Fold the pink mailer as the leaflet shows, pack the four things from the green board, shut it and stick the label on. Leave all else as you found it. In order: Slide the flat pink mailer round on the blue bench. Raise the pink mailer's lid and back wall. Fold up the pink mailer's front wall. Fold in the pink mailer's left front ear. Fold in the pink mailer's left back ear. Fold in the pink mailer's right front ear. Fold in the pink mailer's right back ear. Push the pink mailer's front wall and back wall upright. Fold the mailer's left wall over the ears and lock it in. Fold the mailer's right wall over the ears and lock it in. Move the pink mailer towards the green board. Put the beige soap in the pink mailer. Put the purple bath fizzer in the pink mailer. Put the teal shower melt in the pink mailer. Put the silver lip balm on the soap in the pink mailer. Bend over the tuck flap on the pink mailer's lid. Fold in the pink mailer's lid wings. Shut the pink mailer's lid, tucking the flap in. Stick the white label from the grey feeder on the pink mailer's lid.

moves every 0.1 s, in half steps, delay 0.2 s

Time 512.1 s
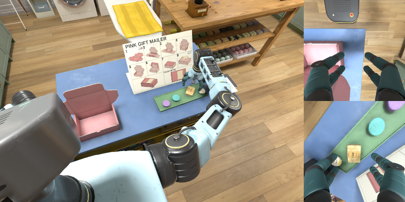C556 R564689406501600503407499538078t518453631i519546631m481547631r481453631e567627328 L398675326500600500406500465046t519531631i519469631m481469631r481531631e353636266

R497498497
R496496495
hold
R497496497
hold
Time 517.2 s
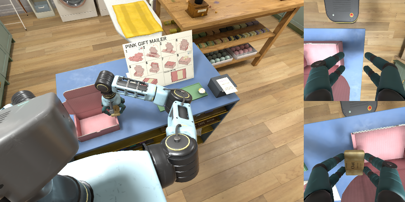C556 R451684357501600500403501475041t519472631i519529631m481528631r481471631e523640341 L398675326500600500406500465046t519531631i519469631m481469631r481531631e353636266

R405490455
R447494473501490502500
R479496488
R497498497501498502500
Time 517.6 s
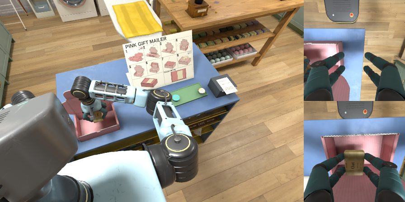C556 R434683349501600500406501466041t519472631i519529631m481528631r481471631e509639340 L397675326500600500406500465046t519531631i519469631m481469631r481531631e353636266

hold
hold
hold
hold
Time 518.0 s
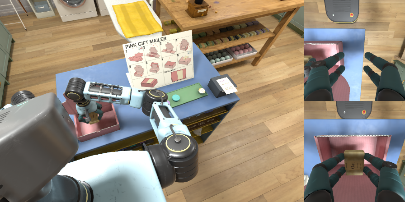C556 R431683348500600500407500464041t519472631i519529631m481528631r481471631e506639340 L398675326500600500406500465046t519531631i519469631m481469631r481531631e353636266

hold
R504498499
R506498500
hold
hold
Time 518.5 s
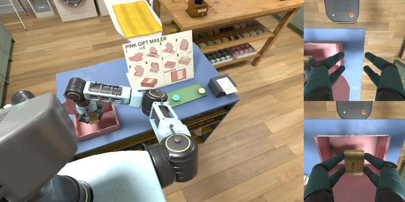C556 R431683348500600500407500464041t519472631i519529631m481528631r481471631e506639340 L398675326500600500406500465046t519531631i519469631m481469631r481531631e353636266

R504500499
hold
hold
hold
R501536504
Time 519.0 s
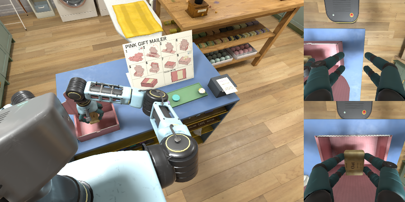C556 R432683348500600500407500464041t519472631i519529631m481528631r481471631e507639340 L398675326500600500406500465046t519531631i519469631m481469631r481531631e353636266

R499572509
R499602509
R499608504
R503592501
R504572499
